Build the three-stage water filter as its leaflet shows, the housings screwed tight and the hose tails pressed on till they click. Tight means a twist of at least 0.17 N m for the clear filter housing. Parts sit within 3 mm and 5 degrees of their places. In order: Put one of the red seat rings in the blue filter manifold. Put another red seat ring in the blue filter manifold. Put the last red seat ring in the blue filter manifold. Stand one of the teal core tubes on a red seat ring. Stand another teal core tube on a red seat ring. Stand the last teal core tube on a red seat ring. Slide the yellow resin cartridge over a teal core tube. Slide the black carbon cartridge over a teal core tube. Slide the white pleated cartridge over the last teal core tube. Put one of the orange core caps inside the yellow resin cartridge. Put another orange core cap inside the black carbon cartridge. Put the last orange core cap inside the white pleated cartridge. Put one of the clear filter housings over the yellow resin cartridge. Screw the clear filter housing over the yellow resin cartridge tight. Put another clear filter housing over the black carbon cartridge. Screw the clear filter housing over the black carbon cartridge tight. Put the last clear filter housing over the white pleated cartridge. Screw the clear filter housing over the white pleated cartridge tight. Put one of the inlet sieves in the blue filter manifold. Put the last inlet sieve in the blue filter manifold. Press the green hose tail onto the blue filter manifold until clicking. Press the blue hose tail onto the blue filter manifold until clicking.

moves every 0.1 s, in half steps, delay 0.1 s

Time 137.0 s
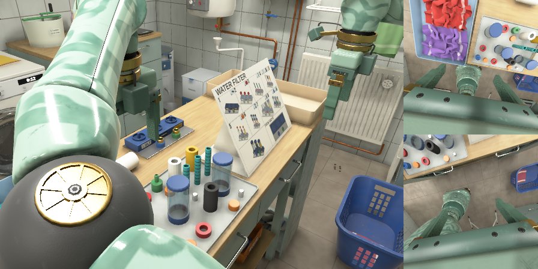C531 R575574395499600500560500580110e644536406 L471576351500600500561500579110e480544282

hold
L502498492502500502500
L503498480506498506500
R502498498 L504500458512494509500
L507500434519490513500
L508498418523490517500
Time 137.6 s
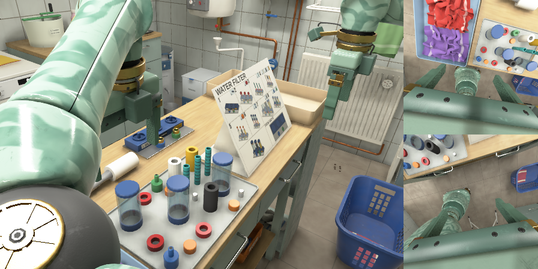C531 R575574395499600500560501580110e644537406 L472576343493599508558497582110e473545269

L510496411525488521500
L512496411527488521500
L510496413525488519500e485522391
L509498428519490515500
L506500450512494509500
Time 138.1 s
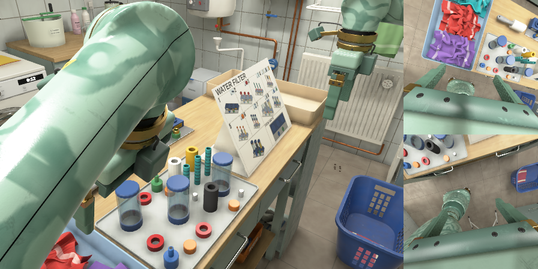C531 R575574394499600500560501580110e644537406 L474575321474592528551488585110e467549241

L503498474506496506500
R500500500 L502498490
L502498498500500500500
L500500498
L500500498
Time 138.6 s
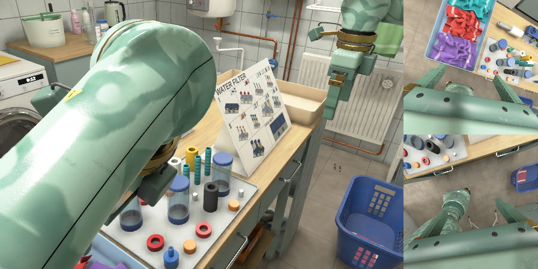C531 R575574394499600500560501580110e644536406 L474575318471591531550487586110e468550236

hold
R502494500 L502494500e504486496
R502482498e502488500 L502480500e510462490
R502466498e502470496 L502464498e515442485
R504452498e506452490 L504452496e519432485
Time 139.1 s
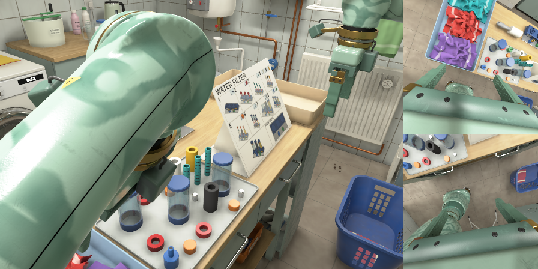C531 R575569394499600500560501580110e644533406 L474570318471591531550487586110e469543235

R504450498e507444488 L504448498e517434487
R502452498e507442488 L502450500e516440491
R500456500e505442486 L500454500e514444491
R500456502e505442486 L500458500500500502500e512448491
R500454500e505438486 L500456500e512446493
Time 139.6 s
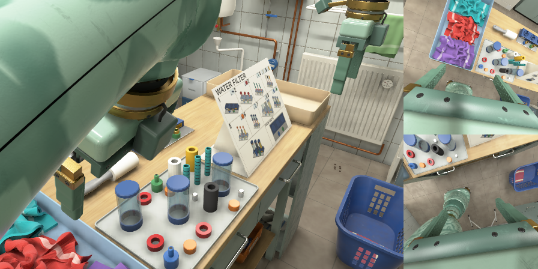C531 R575557394499600500560501580110e646518402 L475558318471590531550487586110e474527232

R500454500e505434482 L500454500e512444493
R500454500e507430480 L498452500e512444493
R500460502e507432480 L498460500e510450494
R498468502e503442486 L498470500e508456494
Re502466494 L500486500500500498500e506470496
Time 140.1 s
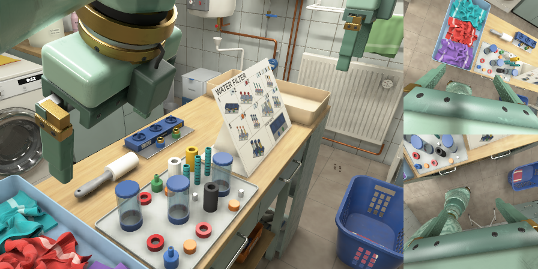C531 R575547394499600500560501580110e647501398 L474548318470590531550487586110e476513231

hold
hold
hold
hold
hold
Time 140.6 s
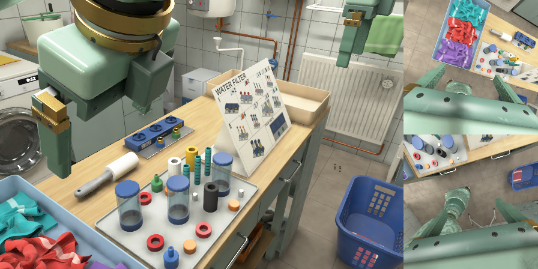C531 R575547394499600500560501580110e647499398 L474548318471591531550487586110e477512231

B500498502
B499494507
B499489515
B498484522
B498479529
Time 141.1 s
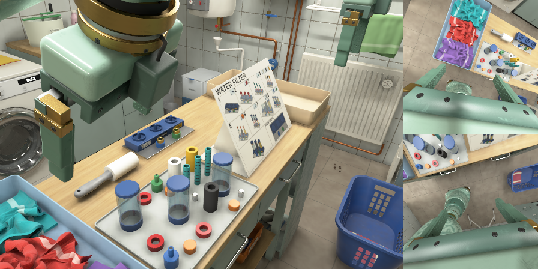C531 R573547396499600500557501582110e645499402 L476548316470591530546487588110e482512229

B498473535
B498469541
B497464547
B497460553
R502498500 B497457558
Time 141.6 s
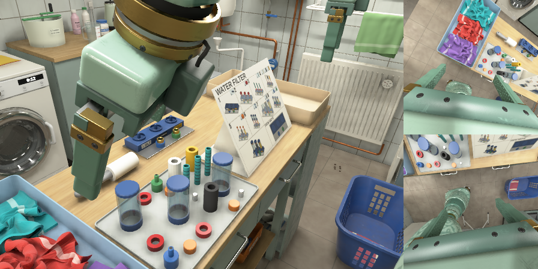C531 R565547406499600500542501591110e637499422 L484548310465591524530486594110e502512226

B498454562
B498451565
B497448568
B497446571
B497447571
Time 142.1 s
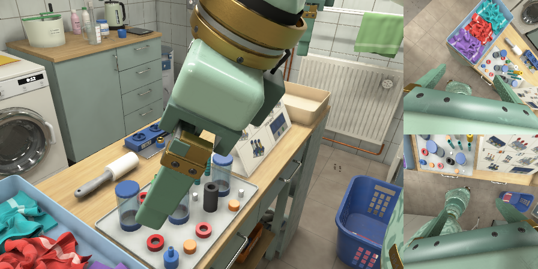C531 R553547416499600500521501598110e617499449 L494548304461591516509487599110e533512226

B497446573
B497445573
B498445572
B498447570
B497448569
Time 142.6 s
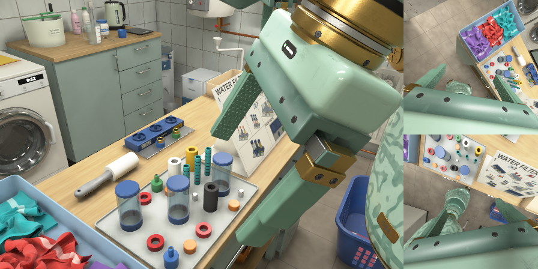C531 R537547423499600499495501600110e590499472 L509547300458591505483487598110e567512235

B497450566
B497453563
B498456559
B497460554
B497463548
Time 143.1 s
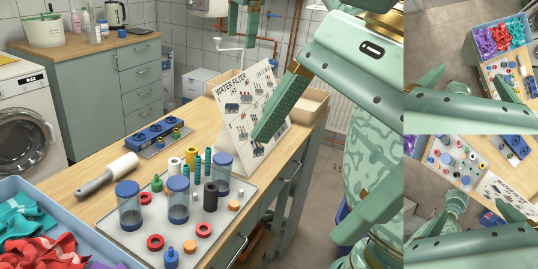C531 R520547426500600499471501596110e562499485 L522548300458591495460487591110e592512249

B497468543
B498473536
B498478530
B499483522
B499488516
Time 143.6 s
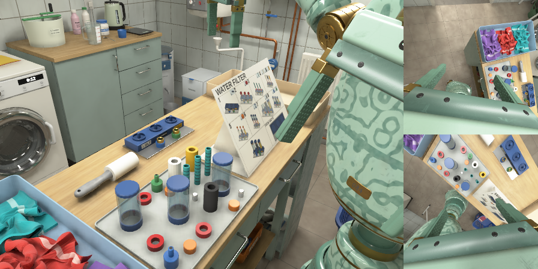C531 R512547426500600499461501592110e546499490 L528548301459591491451487586110e605512259

B499494508
hold
hold
hold
hold
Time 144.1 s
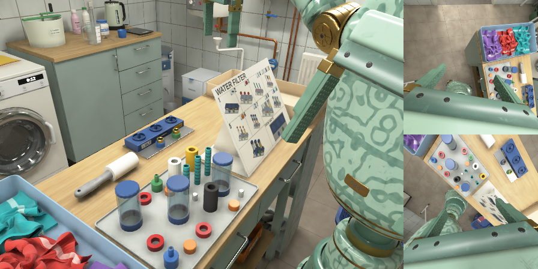C531 R512547426500600499460501592110e544499490 L529548301459591490450487585110e606512261

hold
hold
hold
R502510492500504500460e490508498
R503526482500512502460e476522497
R507550468498522504460e462536494
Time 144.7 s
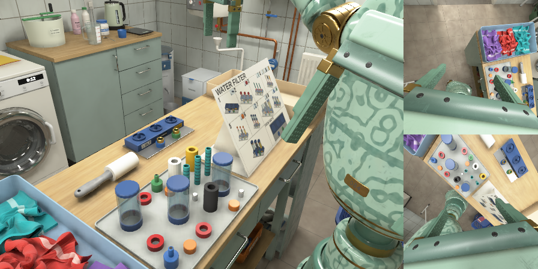C531 R512548425500600499462501592080e542501490 L529548301459591490450487585110e606512261

R508566456498530504484e449544486
R510578448498534506500e443546474
R510582446498536506500
R512582445498536506500
R512582445498538506500
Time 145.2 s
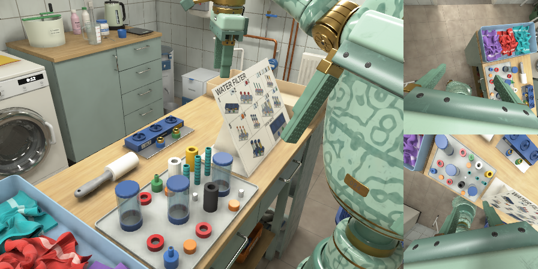C531 R514568412494600500492500600054e529509483 L529548301459591490450487585110e606512261

R512582445500538508500
R510582446500536508500
R510582446500536506500
R508582448500536506500
R504584448500538508500
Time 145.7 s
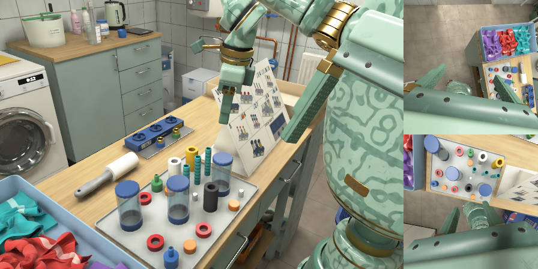C531 R516588399490599503523499597054e516514464 L529548301459591490450487585110e606512261

R498582450500536508500
R490582454500536508500
R482582457502536506500
R472584459502538506500
R466584461502538508500
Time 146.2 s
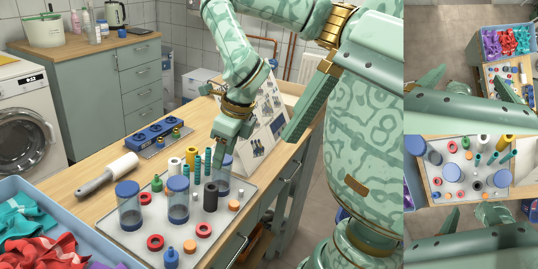C531 R513609386487599509554499584054e509527444 L529548301459591490450487585110e606512261

R466588465502534508500
R471594469502528506500
R477598477502522504500
R483594487502514504500
R492574494500506502500
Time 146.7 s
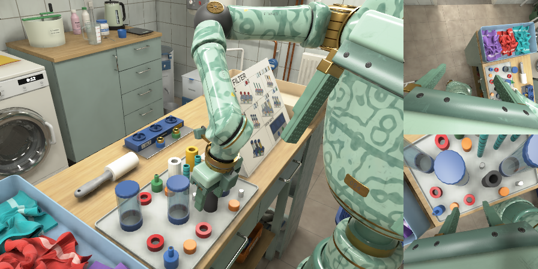C531 R506636378487598516575499567054e508544430 L529548301459591490450487585110e606512261

R496548498
R498522500498500502500
hold
hold
hold
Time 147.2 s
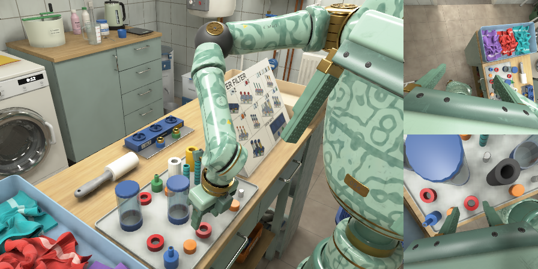C531 R505642378486598516575500566054e508549429 L529548301459591490450487585110e606512261

hold
R500510502
R500520502
R500532502
R498538502
R500532502
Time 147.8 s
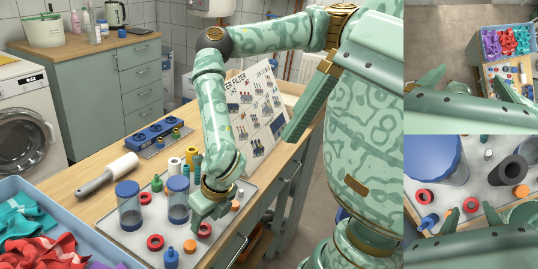C531 R505648378486598516575500566054e509553428 L529548301459591490450487585110e606512261

R502520502
hold
hold
hold
R500500500500500500480
hold
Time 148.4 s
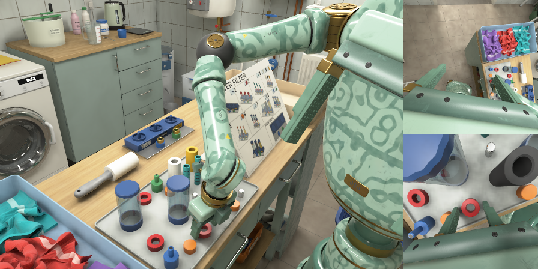C531 R505651378486598516575500566054e509555428 L529548301459591490450487585110e606512261

hold
hold
hold
R500498500500500500494
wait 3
R500484502
R500462502
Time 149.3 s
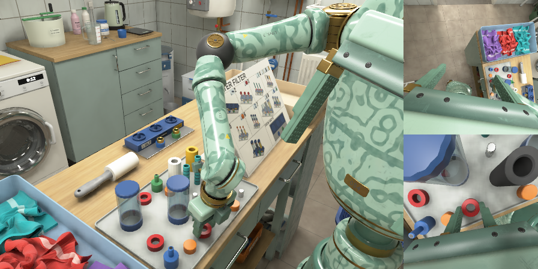C531 R505650378486598516575500566039e509554428 L529548301459591490450487585110e606512261

R500430504
R498406508500502500500
R497390516500504500500
R495388526502506498500
R492392542502508498500
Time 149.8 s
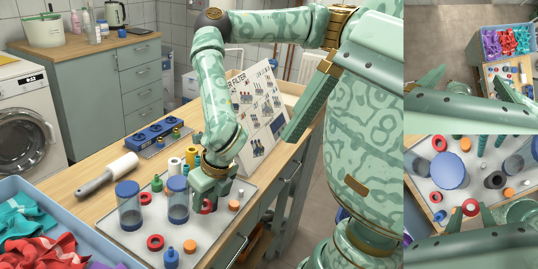C531 R504624383487598516577500564039e507537436 L529548301459591490450487585110e606512261

R488402557502512500500
R483418575502514500500
R482434591502516498500
R478454603500518498500
R479472611500520500500
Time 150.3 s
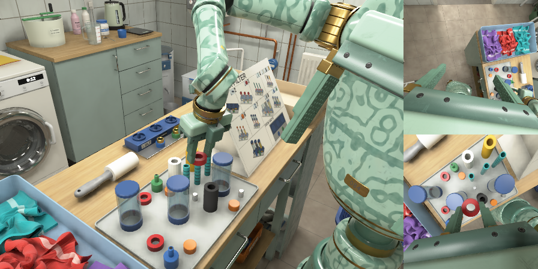C531 R500607402489598517584500555039e511525458 L529548301459591490450486585110e606512261

R477492613502520500500
R479506613502520500500e538526598
R479516613502520500500e542548596
R479524615502520500500
R477528613502520500500
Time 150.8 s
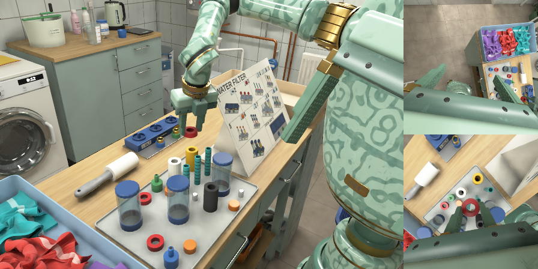C531 R493609434493598519593500537039e522531484 L529548301459591490450487585110e606512261

R479528611502520500500e551538568 Le500500500
R479528611502520500500
R479530613502520500500
R477530609502520502500
R477530609502520502500
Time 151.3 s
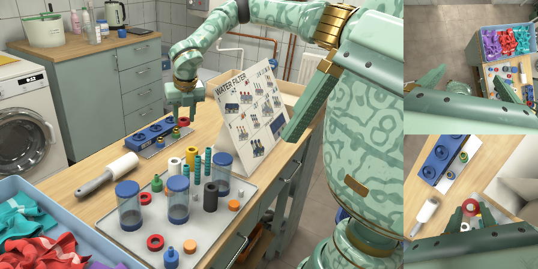C531 R488616459496598520598499521039e535539499 L529548301459591490450487585110e606512261

R479530609500518502500
R479528611500518500500
R479528609502520500500
R477528609502520502500
R477528609502520502500
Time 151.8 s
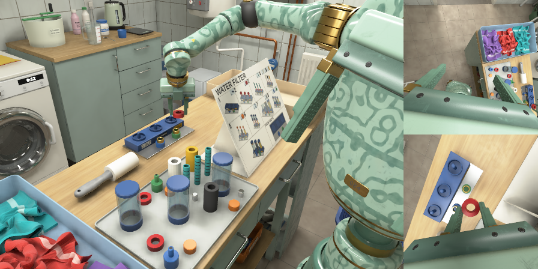C531 R482624488500598521600499504039e542543504 L529548301459591490450487585110e606512261

R477526609500518502500
R478526605500518502500
R478524599502518502500
R483518577502514500500
R488512549502508500500
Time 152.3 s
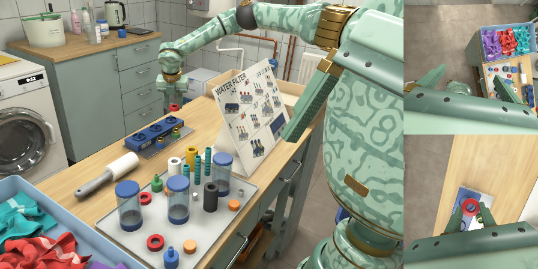C531 R477631514503598520599499487039e539544502 L529548301459591490450487585110e606512261

R493506522
hold
R500498500
hold
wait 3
R497504488
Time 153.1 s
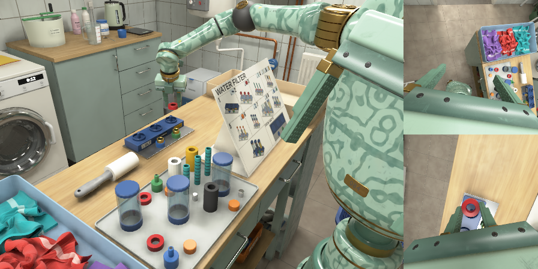C531 R476632517503598521599500486039e538545501 L529548301459591490450487585110e606512261

R493512476498500502500
R491518470
R491522472
R493526482
R498528492
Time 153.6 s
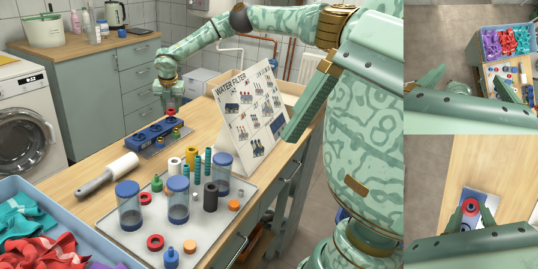C531 R473637511503598520599500486039e534547498 L529548301459591490450487585110e606512261

R500524498
R500520500
R500516500500500502500
R500512500
R500508500
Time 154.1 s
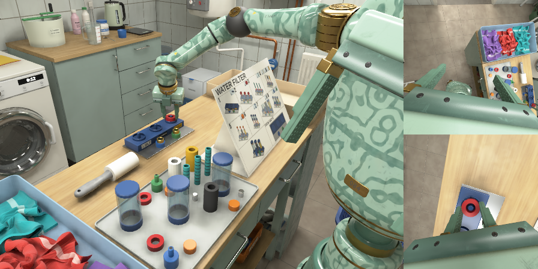C531 R473643511502598520599501486038e533549496 L529548301459591490450487585110e606512261

hold
hold
hold
R500500500500500500513
hold
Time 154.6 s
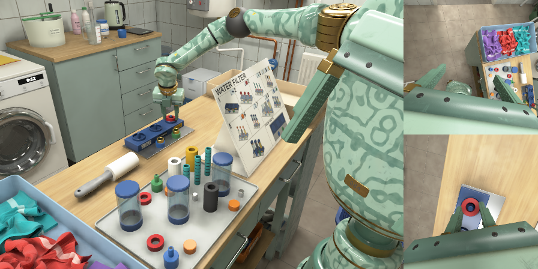C531 R473643510502598520599501486050e532549496 L529548301459591490450487585110e606512261

hold
hold
R502496500
R500482498
R500468492500500500504
R496464460498496500500
